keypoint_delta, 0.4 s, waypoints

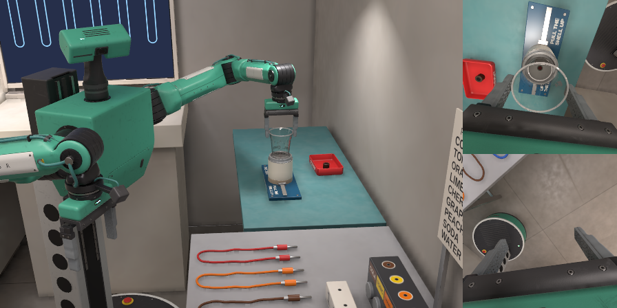R -286 557 877, 0 100 0, -38 0 -92, 110. L 156 622 1687, 0 100 0, -100 0 -4, 84. Base. Camera 812, -1 38 92, 100 2 0

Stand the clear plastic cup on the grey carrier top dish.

R500500500500500500500500500 L500510501504501499495501499 B500500500
